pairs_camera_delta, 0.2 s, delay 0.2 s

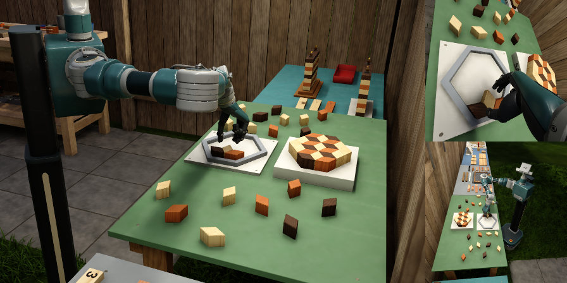R 53 -10 1406, -21 93 29, 83 1 56, 47, tips 15 16 125, 24 78 126, 7 78 126, -10 40 66, -22 39 60. Base. Camera 650, 1 -91 -41

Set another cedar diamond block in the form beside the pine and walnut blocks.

position x=+25 y=+29 z=-91 rotation rx=+2.8 ry=+13.4 rz=-0.9 grip=+1 thumb thumb_x=+0 thumb_y=-1 thumb_z=+0 index index_x=+0 index_y=+1 index_z=+0 middle middle_x=+0 middle_y=+1 middle_z=+0 ring ring_x=+0 ring_y=+0 ring_z=+0 little little_x=+0 little_y=+0 little_z=+0 | base forward=+0 left=+0 turn_left=+0.0
